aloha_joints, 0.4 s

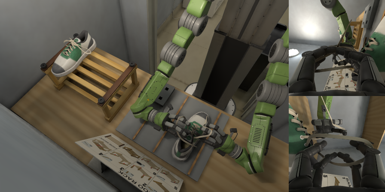R joints 5 17 32 17 142 -123 -70, 550 3 169, 1 98 21, -1 -21 98, 58, tips 19 -33 146, 18 41 147, -18 8 146, -18 -7 145. L joints 13 6 33 34 149 -137 -53, 500 53 167, -2 -98 19, 0 -19 -98, 0, tips 17 3 130, 18 -7 132, -18 -40 147, -18 32 146. Torso joints 750. Base. Camera 880 50 1024, -39 -30 -87, -55 84 -4
[0.235, 0.110, 0.578, 0.595, 2.592, -2.386, -0.918, 0.00, 0.017, 0.003, 0.130, 0.018, -0.007, 0.132, -0.018, -0.040, 0.147, -0.018, 0.032, 0.146, 0.096, 0.303, 0.554, 0.301, 2.482, -2.149, -1.224, 0.46, 0.019, -0.033, 0.146, 0.018, 0.041, 0.147, -0.018, 0.008, 0.146, -0.018, -0.007, 0.145, 0.750, 0.000, 0.000, 0.000]

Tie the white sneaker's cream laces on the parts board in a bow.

[0.235, 0.114, 0.570, 0.598, 2.604, -2.391, -0.914, 0.00, 0.018, -0.013, 0.116, 0.018, 0.022, 0.108, -0.018, -0.042, 0.146, -0.018, 0.032, 0.147, 0.094, 0.294, 0.568, 0.305, 2.474, -2.138, -1.217, 0.45, 0.019, -0.033, 0.146, 0.018, 0.041, 0.147, -0.018, 0.007, 0.145, -0.018, -0.006, 0.145, 0.748, 0.000, 0.000, 0.000]
